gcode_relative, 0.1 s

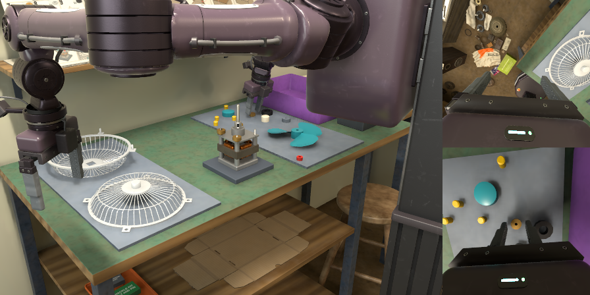R 615 -493 36, 25 -6 -97, -25 -97 0, 39. L 443 461 197, 0 0 -100, 33 -95 0, 110. Base. Camera -218 866 589, 54 -74 -41, -81 -58 -1

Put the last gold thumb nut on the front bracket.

T1 G91 G1 X0.7 Y0.6 Z-5.7
T2 G91 G1 X0.3 Y0.1 Z-0.2
